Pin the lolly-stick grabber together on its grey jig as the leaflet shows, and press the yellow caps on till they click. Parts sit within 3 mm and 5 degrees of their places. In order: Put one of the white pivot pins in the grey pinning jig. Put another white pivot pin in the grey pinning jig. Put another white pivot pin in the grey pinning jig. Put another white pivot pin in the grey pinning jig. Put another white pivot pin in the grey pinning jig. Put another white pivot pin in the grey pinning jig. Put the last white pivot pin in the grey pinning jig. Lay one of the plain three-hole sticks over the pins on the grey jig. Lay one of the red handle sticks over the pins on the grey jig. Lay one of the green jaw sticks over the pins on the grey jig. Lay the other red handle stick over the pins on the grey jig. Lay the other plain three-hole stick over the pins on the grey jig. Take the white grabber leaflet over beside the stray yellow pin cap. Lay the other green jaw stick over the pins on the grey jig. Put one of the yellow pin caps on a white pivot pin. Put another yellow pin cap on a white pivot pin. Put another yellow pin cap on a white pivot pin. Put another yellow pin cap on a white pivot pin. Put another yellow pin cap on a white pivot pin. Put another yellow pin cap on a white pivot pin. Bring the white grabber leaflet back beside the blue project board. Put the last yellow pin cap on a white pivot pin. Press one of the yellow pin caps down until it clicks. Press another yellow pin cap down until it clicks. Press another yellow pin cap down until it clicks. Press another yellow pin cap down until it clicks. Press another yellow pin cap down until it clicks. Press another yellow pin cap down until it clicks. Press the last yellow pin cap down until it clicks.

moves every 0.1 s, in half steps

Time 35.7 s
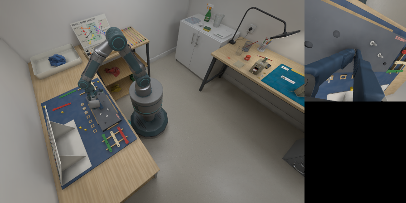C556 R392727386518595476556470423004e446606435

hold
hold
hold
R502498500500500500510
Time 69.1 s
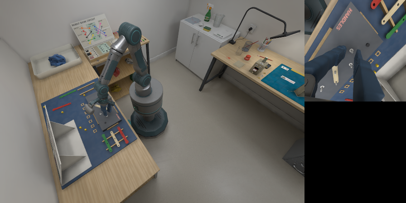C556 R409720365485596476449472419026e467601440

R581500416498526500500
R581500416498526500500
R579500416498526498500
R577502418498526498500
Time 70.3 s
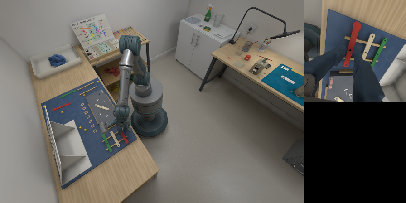C556 R441724331476596483422471444026e469606417

hold
R500498502
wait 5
R499496504
hold
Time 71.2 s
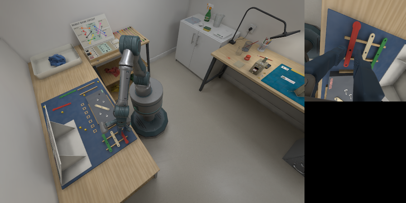C556 R440724331477596483422471444026e469606418

hold
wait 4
R499508504
R498520502
R496528503
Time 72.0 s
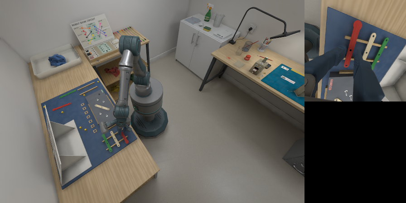C556 R440726331477596483422471444026e469606416

R498528502
R499524504
R501518504
R500512502500500500500
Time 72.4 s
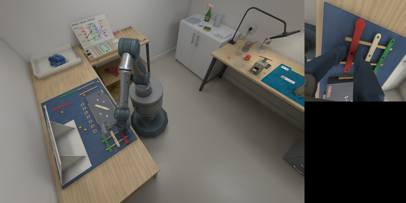C556 R440731331476596483422471444026e468607413

R500506502
R500502502
hold
hold
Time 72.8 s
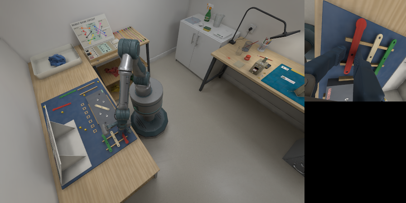C556 R440732331476596483422471444026e468608412

R500498502500500500486
hold
hold
hold
hold
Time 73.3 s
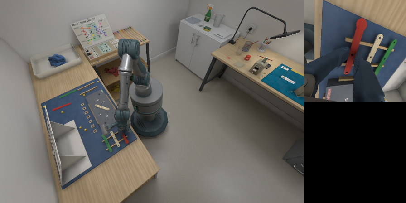C556 R440733331476596483422471444017e468608412

R501496504500500500493
hold
hold
hold
R500488502
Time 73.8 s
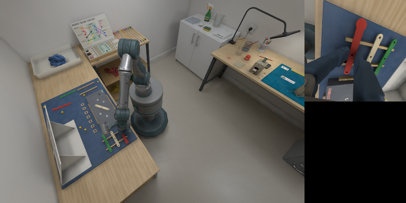C556 R440732331477596483422471444017e468608412

R495478507500498500500
R481470523500490500500
R461470542500482500500
R444470558498472500500
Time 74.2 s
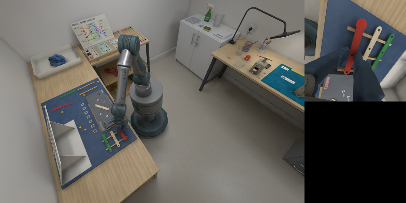C556 R434727336478596481428471437017e467606418

R433476568500466500500
R430478575500464502500
R430480575500464502500
R431480572500466502500
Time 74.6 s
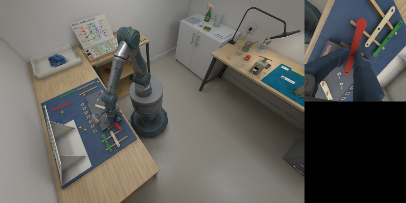C556 R422724349483596476443471423017e466603431

R435484570500466502500
R442486561502468502500
R451488553500470502500
R459494542500478502500
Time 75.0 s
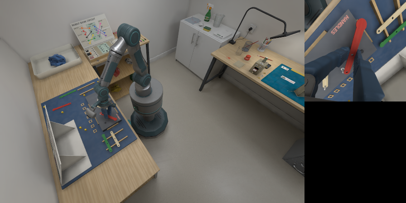C556 R409721363490595472464470412017e466602438

R471500534502484502500
R483504521502492502500
R491506511
hold
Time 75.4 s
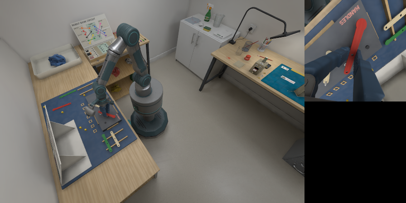C556 R406722366490596472469471410017e464602438

R498500502
hold
hold
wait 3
R502504500
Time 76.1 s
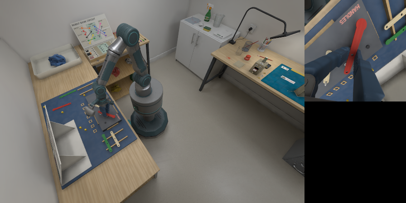C556 R405722366490596472469471410017e464602438

R504510499500500498500
R504516499
R502516502
R502514502
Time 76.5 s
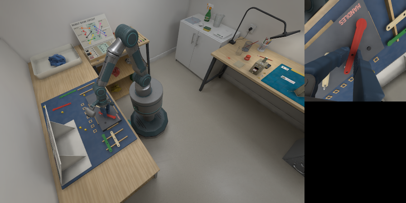C556 R406725366491596472468471410017e462602436

R502512502500498500500
R502508502
R502504502
hold
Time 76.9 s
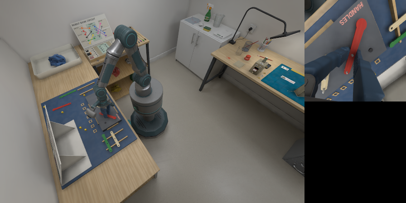C556 R406727366491596472469471409017e461603435

hold
R500498502
hold
hold
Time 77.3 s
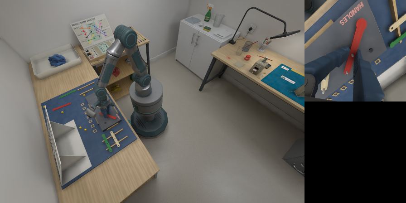C556 R406728366491596472469471409017e461603435

hold
hold
R502498500500500500510
R502498500500500500504
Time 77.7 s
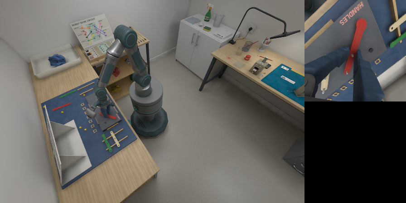C556 R406728366491596472469471409017e461603435

hold
hold
hold
R500500502
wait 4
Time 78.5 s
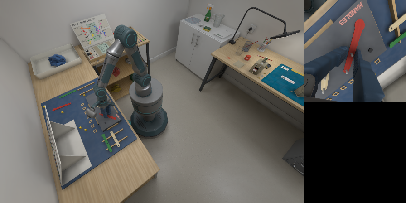C556 R406727366492596473469471409021e461603435

R500488502
R500476502
R501466496
R504464485500502500505
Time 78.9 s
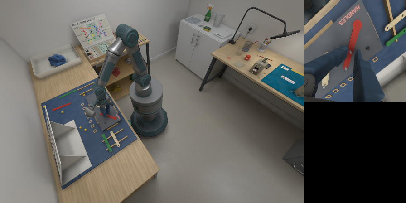C556 R406723365492596473469471409021e463602437

R510472458500514500500
R515482433500526500500
R520494412498532500500
R523500402498534500500
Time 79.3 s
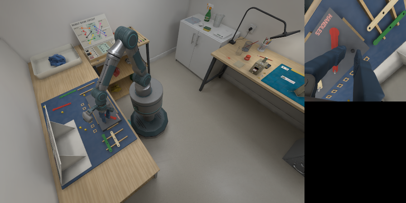C556 R409720351487596475453471416026e462603432

R524500398498534500500
R524500398500534500500
R523500402498534500500
R521502408498532500500
